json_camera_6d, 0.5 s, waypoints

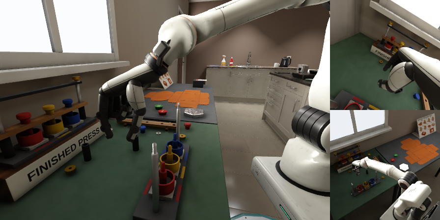R -122 62 432, -9 98 16, -98 -12 17, 22, tips 21 36 177, 22 96 179, 9 62 105, -14 57 94, -30 55 84. Base. Camera 337, 0 -95 -33
{"arm": {"position": [-0.122, 0.062, 0.432], "rotation": [-0.191, 0.143, -0.971, -0.977, -0.119, 0.175], "gripper": 0.022, "thumb": [0.021, 0.036, 0.177], "index": [0.022, 0.096, 0.179], "middle": [0.009, 0.062, 0.105], "ring": [-0.014, 0.057, 0.094], "little": [-0.030, 0.055, 0.084]}, "base": [0.000, 0.000, 0.000]}

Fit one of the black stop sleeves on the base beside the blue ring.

{"arm": {"position": [-0.226, 0.065, 0.495], "rotation": [-0.661, -0.065, -0.748, -0.714, -0.251, 0.653], "gripper": 0.022, "thumb": [0.021, 0.036, 0.177], "index": [0.021, 0.097, 0.179], "middle": [0.009, 0.062, 0.104], "ring": [-0.014, 0.057, 0.094], "little": [-0.030, 0.056, 0.084]}, "base": [0.000, 0.000, 0.000]}
